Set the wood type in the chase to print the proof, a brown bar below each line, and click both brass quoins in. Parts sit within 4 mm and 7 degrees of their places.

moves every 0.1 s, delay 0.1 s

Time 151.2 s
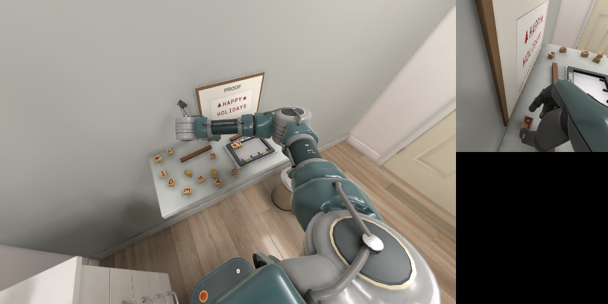C551 R479627376478586545590500544018t515524624i515570625m506543574r490541566l479539560e547575331

R500512499
R500507498
hold
hold
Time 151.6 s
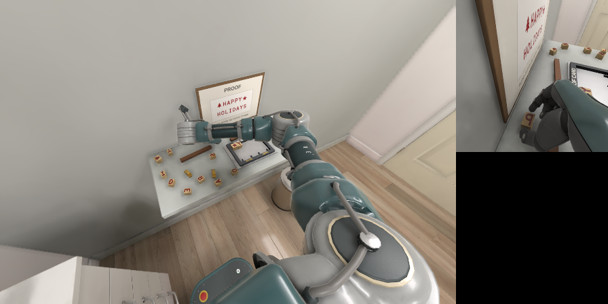C551 R480630376478586545590500544018t515524624i515570625m506543574r490541566l479539560e547577331

R500500499t500505500i500496500
R499501498
R499501498t500505500i500496500
Rt500504500i500496500
R500496499t500500499i499500500
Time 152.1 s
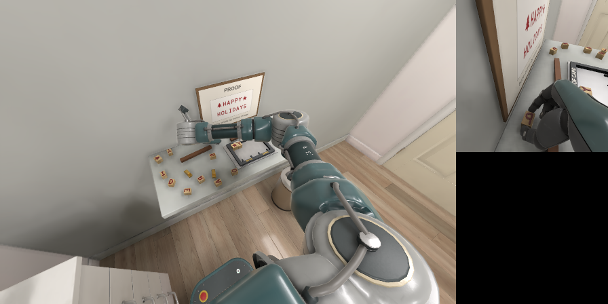C551 R479630376478586545590500544012t515528624i515567625m506543574r490541566l479539560e547577331

R500492499t500504499i500496499r500500499l500500499
R500487499t501509498i501491498m500500497r500500497l500500497
R501483498500498500500t501511497i502489497
R506480498500492500500m500500497r500500497l501500497
